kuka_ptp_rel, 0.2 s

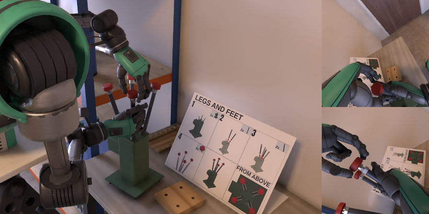R joints 4 -2 -50 74 80 69 28, 463 18 319, 92 34 21, 37 -93 -10, 0, tips 64 97 78, 22 50 79, 5 47 74, -12 47 72, -30 53 80. L joints 68 32 -76 108 69 -67 -12, 409 -25 396, 13 15 -98, -16 98 13, 40, tips 15 -20 124, 24 -74 126, 7 -74 125, -10 -40 66, -22 -39 60. Torso joints 438. Base. Camera -284 -741 897, 66 58 -48, 66 -75 1

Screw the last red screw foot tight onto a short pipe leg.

R: SET_index({index_x -0.1, index_y -0.9, index_z -1.4})
R: SET_middle({middle_x 0.0, middle_y 0.0, middle_z -2.1})
R: SET_ring({ring_x 0.0, ring_y -0.8, ring_z -1.7})
L: PTP_REL {A1 -0.20, A2 0.15, A3 -0.12, A4 0.73, A5 -2.03, A6 0.15, A7 3.04}
L: GRIP(38.9)
